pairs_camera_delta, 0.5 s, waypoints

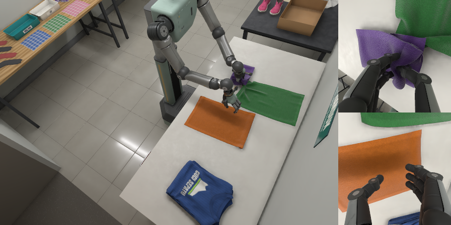R 434 -33 1528, 33 60 73, 75 30 -59, 50, tips 0 -35 145, 23 33 147, 0 33 147, -23 33 147. L 571 -289 1764, 37 14 92, -36 93 0, 6, tips 0 13 144, 23 3 145, 0 -11 149, -23 -1 145. Base. Camera 2266, -14 -52 -84

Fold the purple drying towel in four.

R: position x=+0 y=+0 z=+0 thumb thumb_x=+0 thumb_y=-1 thumb_z=+0 index index_x=+0 index_y=+1 index_z=+0 middle middle_x=+0 middle_y=+1 middle_z=-1 ring ring_x=+0 ring_y=+0 ring_z=+0 | L: position x=-2 y=+2 z=-2 rotation rx=-3.1 ry=-1.5 rz=+0.9 grip=+49 thumb thumb_x=+0 thumb_y=+25 thumb_z=+1 index index_x=+0 index_y=-35 index_z=+2 middle middle_x=+0 middle_y=-23 middle_z=-2 ring ring_x=+0 ring_y=-34 ring_z=+1 | base forward=+0 left=+0 turn_left=+0.0
